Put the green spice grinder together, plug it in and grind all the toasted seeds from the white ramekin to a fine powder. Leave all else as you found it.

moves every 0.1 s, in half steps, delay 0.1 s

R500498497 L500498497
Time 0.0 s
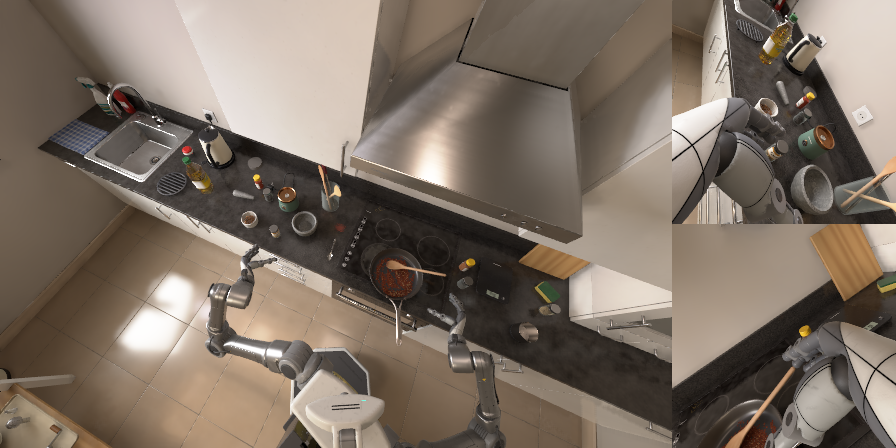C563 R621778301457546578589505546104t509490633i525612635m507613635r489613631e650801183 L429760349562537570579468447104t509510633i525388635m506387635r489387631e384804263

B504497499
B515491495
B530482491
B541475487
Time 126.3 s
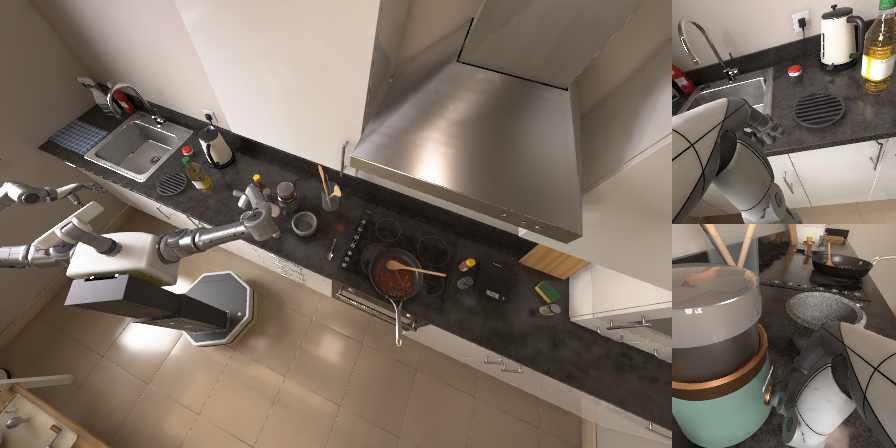C563 R428823441522587545590500457000t522547587i520543631m506547581r489543572e428733369 L200779423531595495488499401104t509510633i525387635m507388636r489387631e132731329

hold
hold
hold
hold
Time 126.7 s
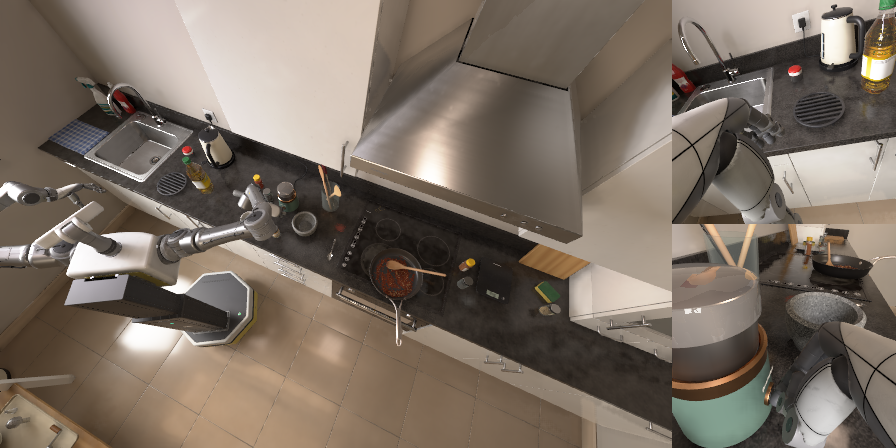C563 R428823441522587545590500457000t522547587i520543631m506547581r489543572e428733369 L200779423531595495488499401104t509510633i525387635m507388636r489387631e132731329

hold
hold
hold
hold
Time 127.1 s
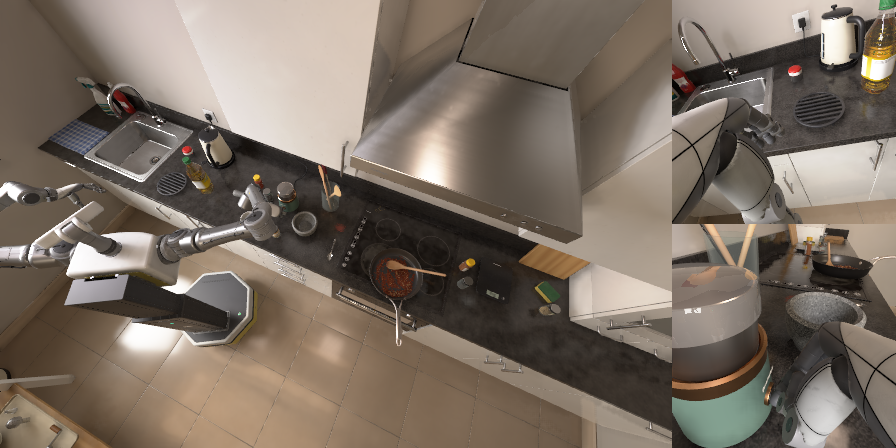C563 R428823441522587545590500457000t522547587i520543631m506547581r489543572e428733369 L200779423531595495488499401104t509510633i525387635m507388636r489387631e132731329

hold
hold
hold
hold
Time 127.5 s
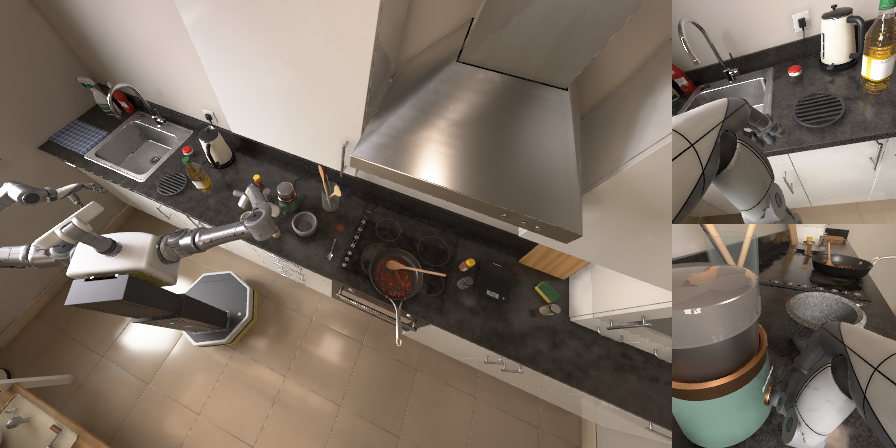C563 R428823441522587545590500457000t522547587i520543631m506547581r489543572e428733369 L200779423531595495488499401104t509510633i525387635m507388636r489387631e132731329

hold
hold
hold
hold
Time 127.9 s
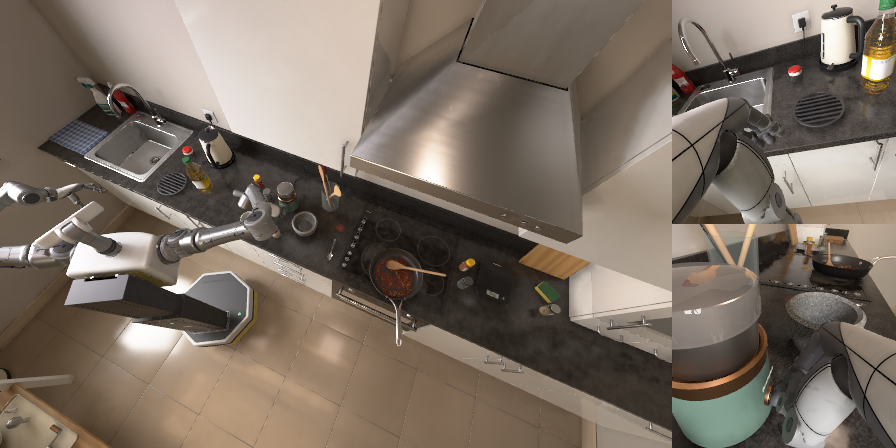C563 R428823441522587545590500457000t522547587i520543631m506547581r489543572e428733369 L200779423531595495488499401104t509510633i525387635m507388636r489387631e132731329

hold
hold
Ri500501500
hold
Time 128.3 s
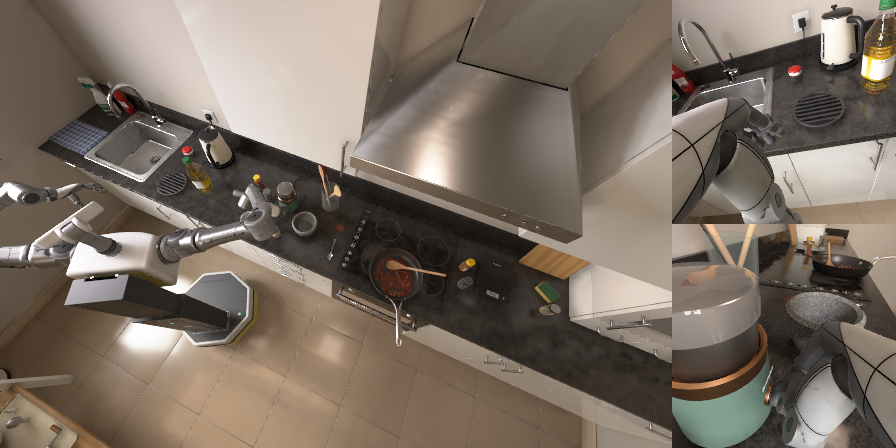C563 R428823441522587545590500457000t522547587i520543631m506547581r489543572e428733369 L200779423531595495488499401104t509510633i525387635m507388636r489387631e132731329

hold
hold
Ri500499500
hold
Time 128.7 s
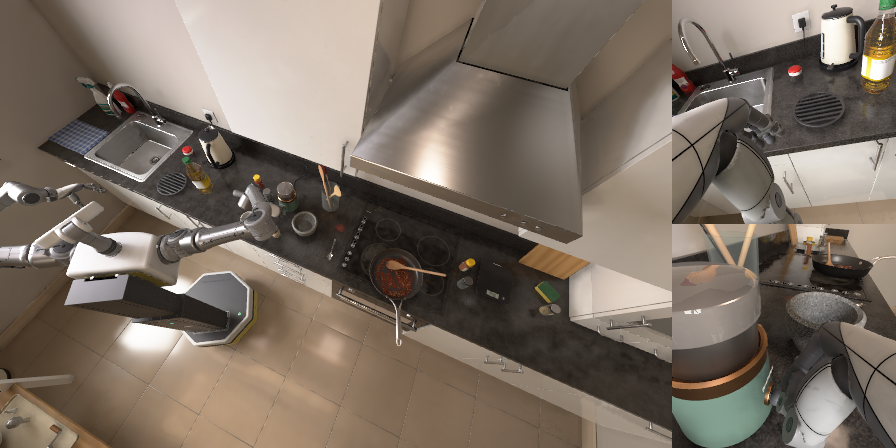C563 R428823441522587545590500457000t522547587i520544631m506547581r489543572e428733369 L200779423531595495488499401104t509510633i525387635m507388636r489387631e132731329

Ri500498500
hold
hold
Ri500498499
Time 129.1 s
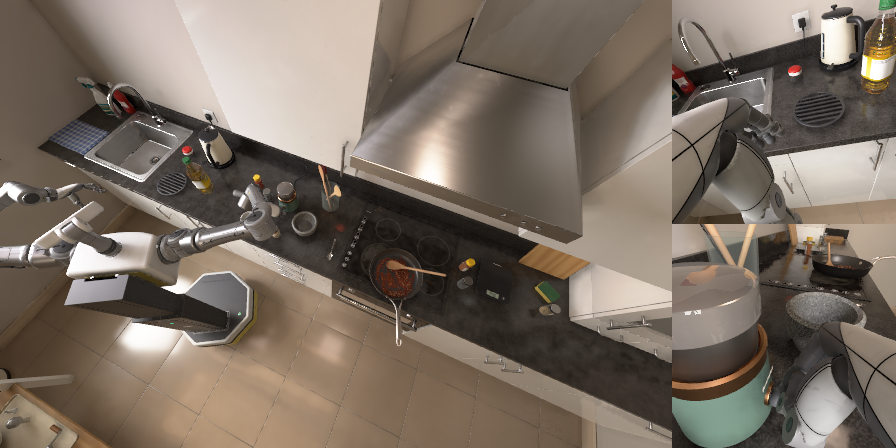C563 R428823441522587545590500457000t522547587i520543631m506547581r489543572e428733369 L200779423531595495488499401104t509510633i525387635m507388636r489387631e132731329

hold
Ri500499499
Ri500500499
Ri500501500
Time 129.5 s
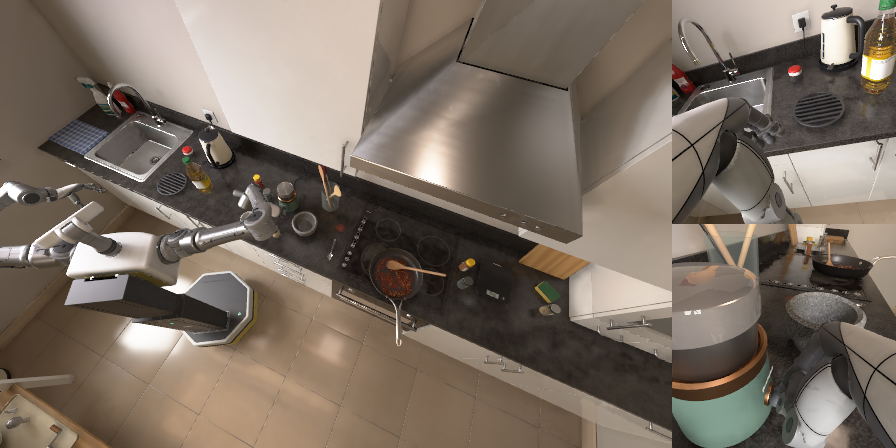C563 R428823441522587545590500457000t522547587i520543631m506547581r489543572e428733369 L200779423531595495488499401104t509510633i525387635m507388636r489387631e132731329

Ri499502501
hold
hold
hold
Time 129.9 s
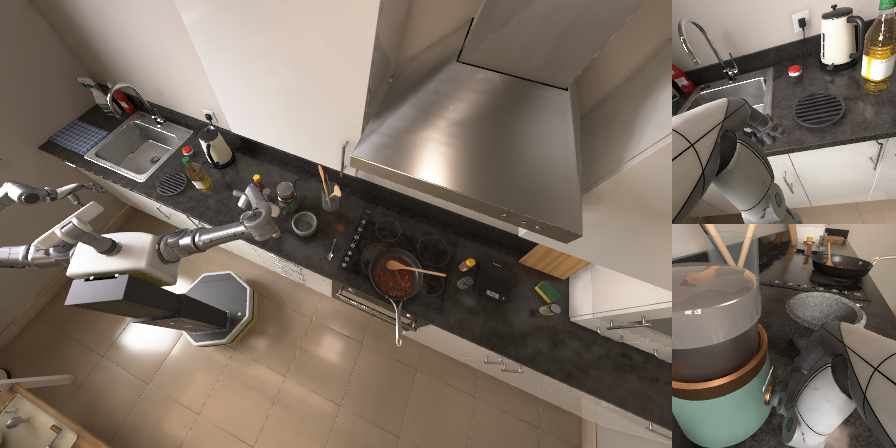C563 R428823441522587545590500457000t522547587i520544631m506547581r489543572e428733369 L200779423531595495488499401104t509510633i525387635m507388636r489387631e132731329

hold
hold
Ri499502501
hold
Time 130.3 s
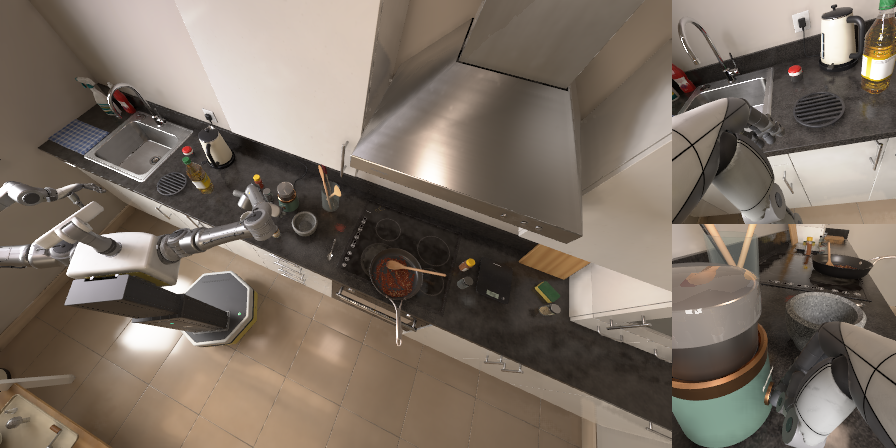C563 R428823441522587545590500457000t522547587i520544631m506547581r489543572e428733369 L200779423531595495488499401104t509510633i525387635m507388636r489387631e132731329

Ri499503501
hold
hold
Ri499503501
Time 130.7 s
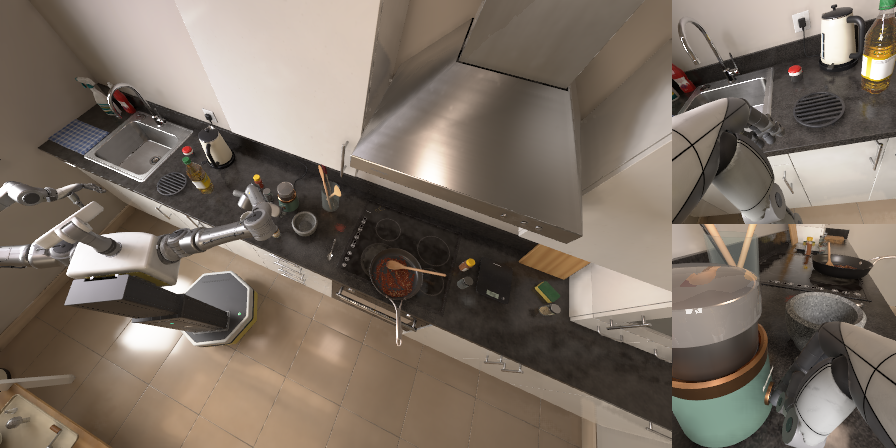C563 R428823441522587545590500457000t522547587i520544631m506547581r489543572e428733369 L200779423531595495488499401104t509510633i525387635m507388636r489387631e132731329

hold
hold
Ri499502501
hold
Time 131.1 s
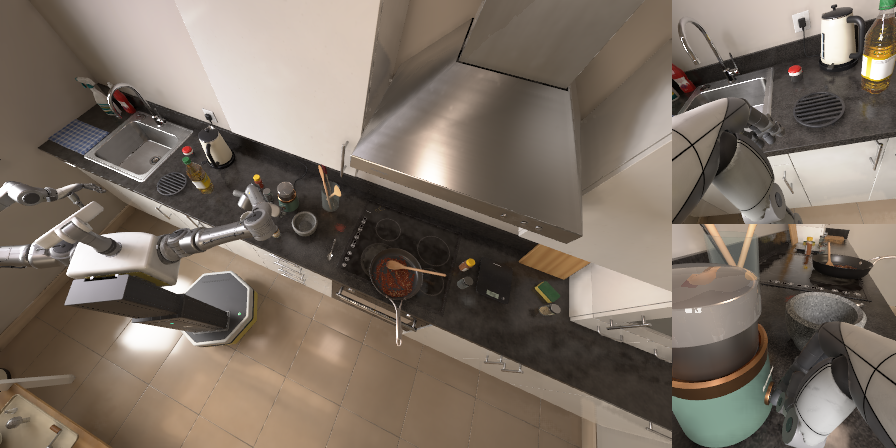C563 R428823441522587545590500457000t522547587i520544631m506547581r489543572e428733369 L200779423531595495488499401104t509510633i525387635m507388636r489387631e132731329

R502500499i500501501
R500500493
R497496485i500501500
R492480479i500500499
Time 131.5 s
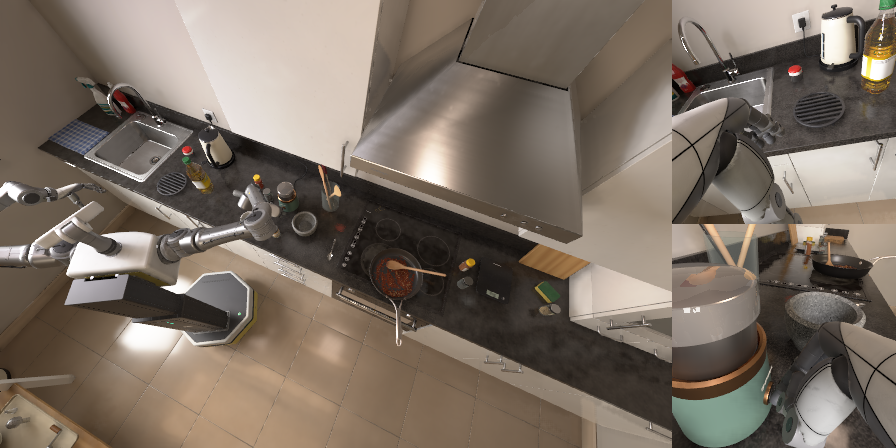C563 R428823440522586545590500457000t522547587i520545632m506547581r489543572e428733368 L200779423531595495488499401104t509510633i525387635m507388636r489387631e132731329

R491458477i499504502
R492432481i499506503e496484452
R495412486i499506503e494486443
R496404491i500502501
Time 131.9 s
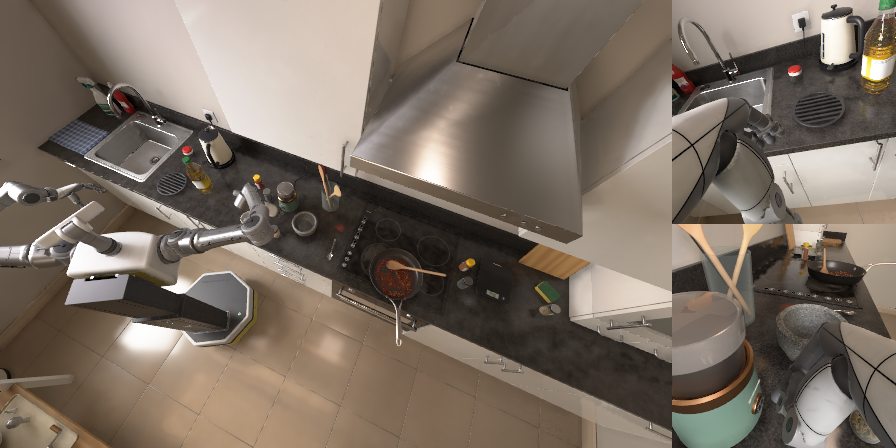C563 R426813437522586545590500457000t522547587i519549634m506547581r489543572e427730361 L200779423531595495488499401104t509510633i525387635m507388636r489387631e132731329

R498404490
R499404491500496500500i500501500
R499404491500492500500
R498404494497486500500
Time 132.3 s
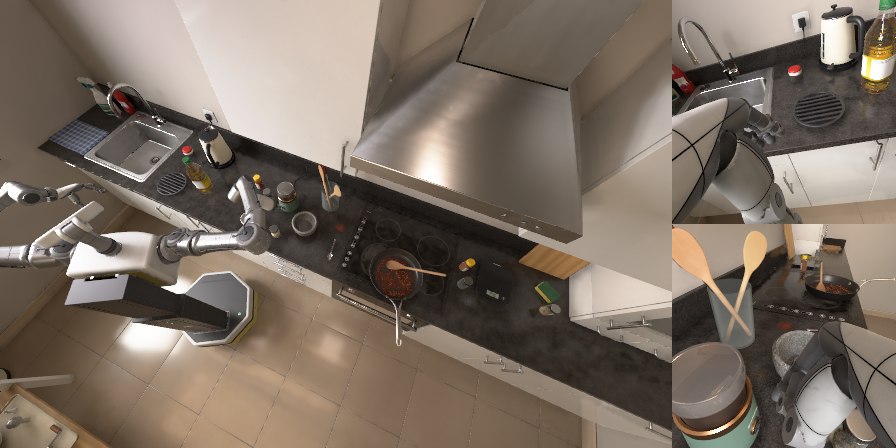C563 R426793435521587546591500458000t522547587i519550634m506547581r489543572e426727350 L200779423531595495488499401104t509510633i525387635m507388636r489387631e132731329

R500404493497480500500i499502501e489502449
R502406496497472500500i499502501
R503408498497468500500
R503418498496466501500
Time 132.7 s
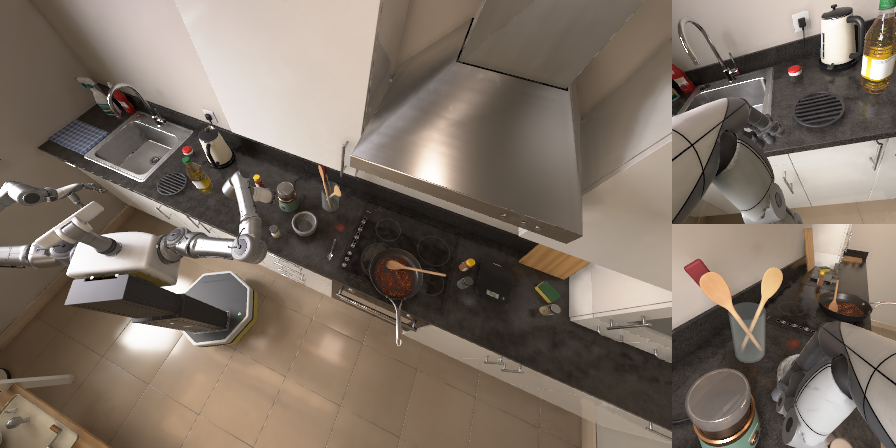C563 R426772434512588546597499476000t522547587i519551634m506547581r489543572e423727336 L200779423531595495488499401104t509510633i525387635m507388636r489387631e132731329

R502428499497470500500
R502448499497478500500e497510475
R502468499500486500500
R502486499
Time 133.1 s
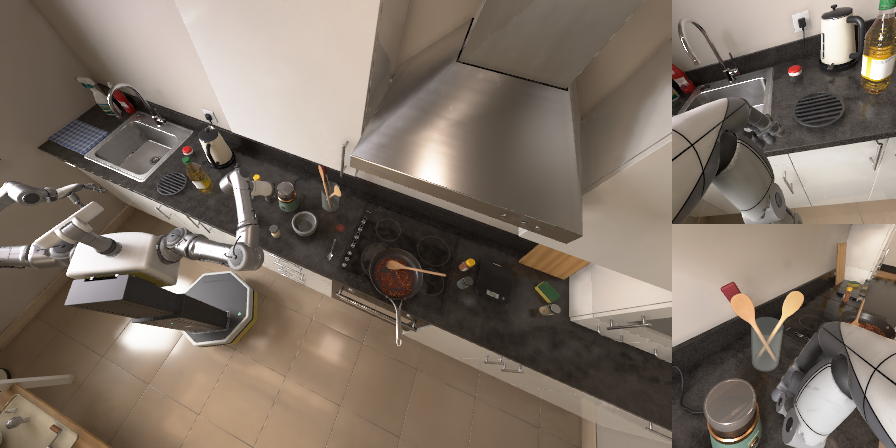C563 R425761434505589545600499491000t522547587i519550634m506547581r489543572e421727331 L200779423531595495488499401104t509510633i525387635m507388636r489387631e132731329

hold
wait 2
Rt500501502i499504501
Rt499500516i498519505m500501512r500499505
Rt494484539i501540505m499511533r499501526
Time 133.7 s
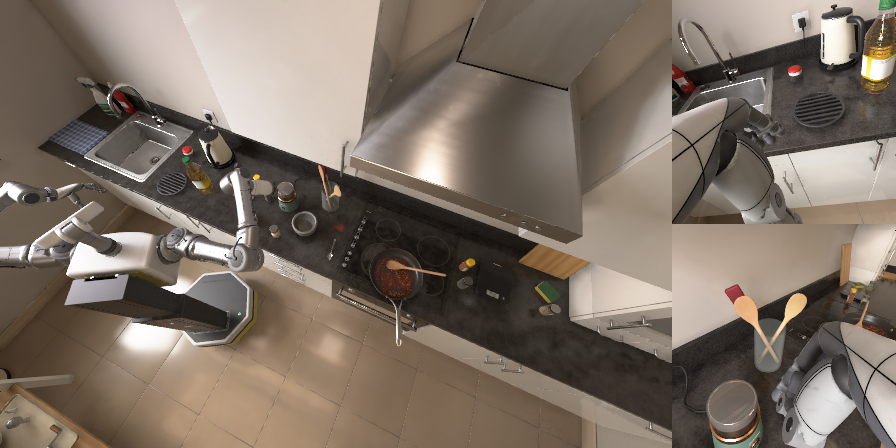C563 R426760434504589546600499493000t522548591i518554635m506546583r490543572e421728330 L200779423531595495488499401104t509510633i525387635m507388636r489387631e132731329

Rt488454545i505553501m499541550r498529554
Rt488444529i506543498m500562541r498559553
Rt492459508i506527495m501546521r499560532
Rt497481498i503512497m501527502r501539507
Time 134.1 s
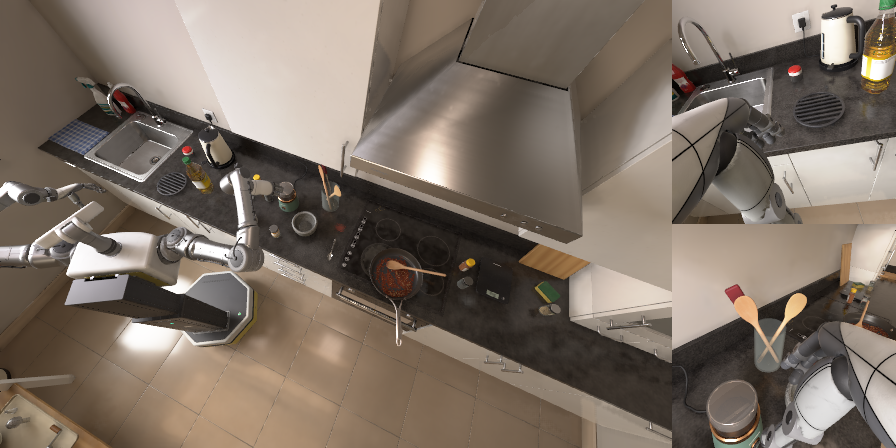C563 R426761434504589546600499493083t510501635i523605637m505594635r487582631e421728330 L200779423531595495488499401104t509510633i525387635m507388636r489387631e132731329

Rm501511500r501520499
Rm500508500r501511499
Rt500499500
hold
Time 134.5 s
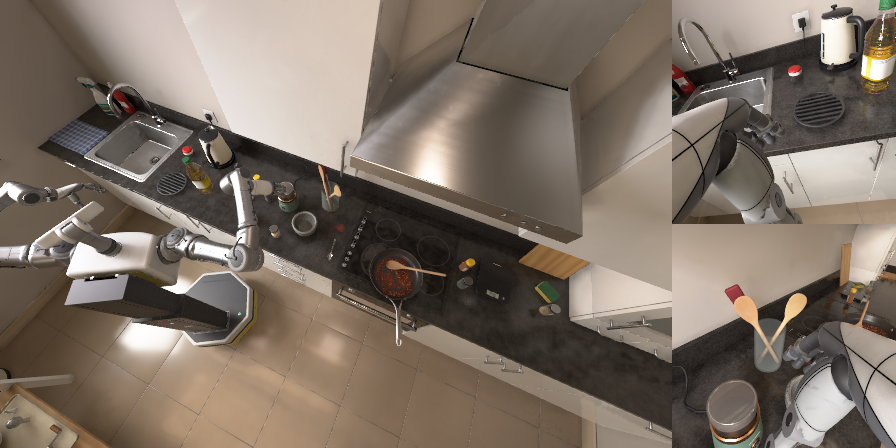C563 R426761434504589546600499493104t509490633i525613635m506612636r488612632e421728330 L200779423531595495488499401104t509510633i525387635m507388636r489387631e132731329

hold
hold
hold
hold
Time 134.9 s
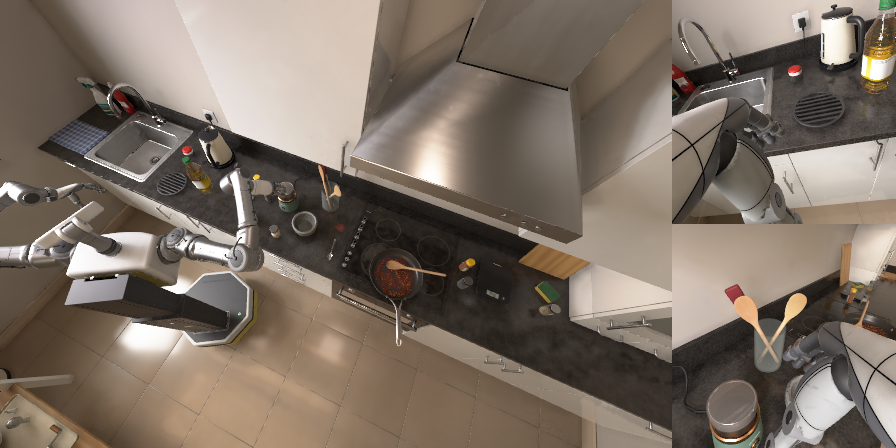C563 R426761434504589546600499493104t509490633i525612635m506612636r488613632e421728330 L200779423531595495488499401104t509510633i525387635m507388636r489387631e132731329

hold
hold
hold
hold
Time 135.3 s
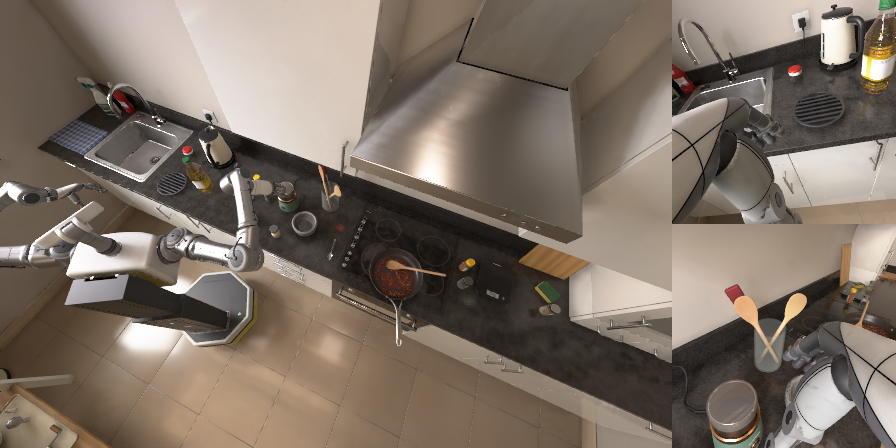C563 R426761434504589546600499493104t509490633i525612635m506612636r488613632e421728330 L200779423531595495488499401104t509510633i525387635m507388636r489387631e132731329

done
